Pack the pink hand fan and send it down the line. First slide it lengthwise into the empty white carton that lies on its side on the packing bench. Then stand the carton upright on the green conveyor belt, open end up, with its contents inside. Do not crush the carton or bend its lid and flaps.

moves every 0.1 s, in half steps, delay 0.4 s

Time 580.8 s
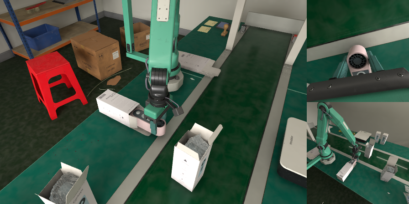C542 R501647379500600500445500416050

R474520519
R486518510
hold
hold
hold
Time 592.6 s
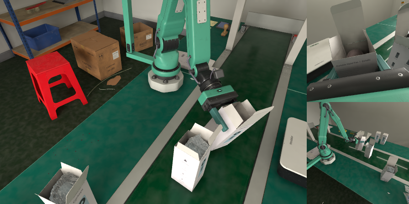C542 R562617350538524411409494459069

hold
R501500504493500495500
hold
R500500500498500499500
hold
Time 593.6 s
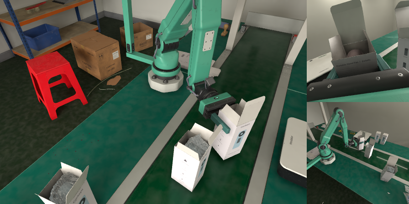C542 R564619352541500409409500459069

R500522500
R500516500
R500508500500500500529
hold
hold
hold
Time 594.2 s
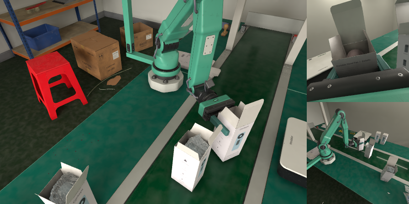C542 R564622352541500409409500459069

hold
hold
hold
hold
R500498500506500502500
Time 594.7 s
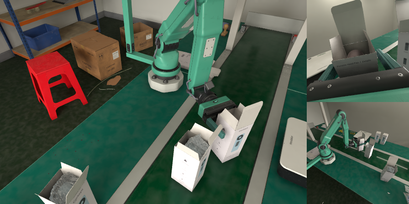C542 R564623352541500409409500459098

R501496498513500505500
R501492498522500510500
R501486498531500513500
R499480502536500517500
R498474506542500519500
R497468509544500520500
R495460513544500520500
R492446516542500519500
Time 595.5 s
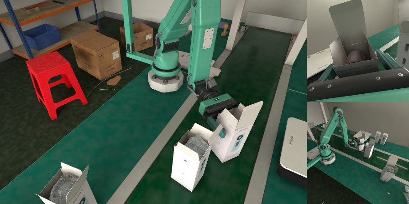C542 R564621352541517410409500459098

R490432522540500518500
R488418528537500515500
R487404531533500514500
R488404530528500512500
R490418524522500510500
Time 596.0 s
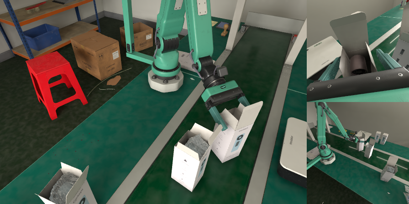C542 R563613353537544418409500458098

R492442516
hold
R496488505504500501500
R499496502
hold
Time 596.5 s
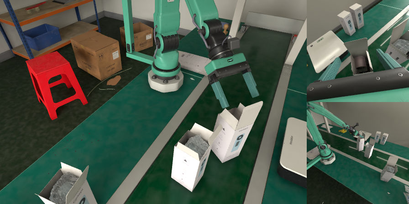C542 R561595359532562429409500459098

R500500500
hold
hold
hold
hold
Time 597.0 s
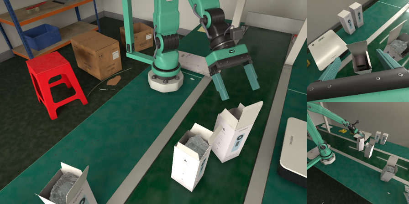C542 R560592360532564430409500459098

hold
hold
hold
hold
hold
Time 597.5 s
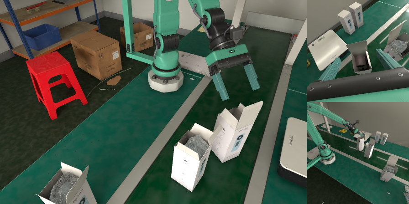C542 R560593359532564430409500459098

hold
hold
hold
hold
hold
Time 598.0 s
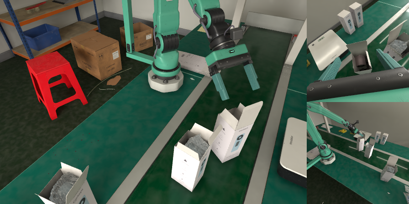C542 R560593359532564430409500459098

done
